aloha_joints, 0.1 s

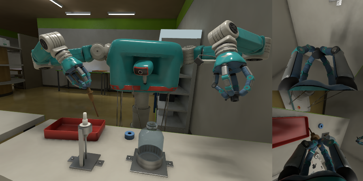R joints 5 77 6 133 111 -76 5, 301 -285 218, 6 61 -79, 76 48 43, 5, tips 0 -6 123, 9 0 123, 0 12 124, -8 0 123. L joints 79 59 -64 113 -113 79 -75, 524 188 245, 51 -9 -86, -74 -56 -38, 23, tips 0 18 123, 18 0 122, 0 -19 122, -18 0 122. Torso joints 440. Base. Camera 863 -124 309, -98 9 -19, 8 100 5
[1.374, 1.031, -1.116, 1.981, -1.978, 1.373, -1.306, 0.19, 0.000, 0.018, 0.123, 0.018, 0.000, 0.122, 0.000, -0.019, 0.122, -0.018, 0.000, 0.122, 0.080, 1.347, 0.103, 2.324, 1.936, -1.326, 0.084, 0.04, 0.000, -0.006, 0.123, 0.009, 0.000, 0.123, 0.000, 0.012, 0.124, -0.008, 0.000, 0.123, 0.440, 0.000, 0.000, 0.000]

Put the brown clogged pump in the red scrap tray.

[1.374, 1.029, -1.116, 1.975, -1.974, 1.371, -1.309, 0.06, 0.001, 0.004, 0.117, -0.003, -0.004, 0.110, 0.003, 0.004, 0.109, 0.002, -0.004, 0.110, 0.035, 1.324, 0.091, 2.319, 1.901, -1.318, 0.032, 0.00, 0.000, 0.007, 0.115, -0.009, 0.002, 0.111, 0.000, -0.011, 0.109, 0.010, 0.002, 0.112, 0.441, 0.000, 0.000, 0.000]
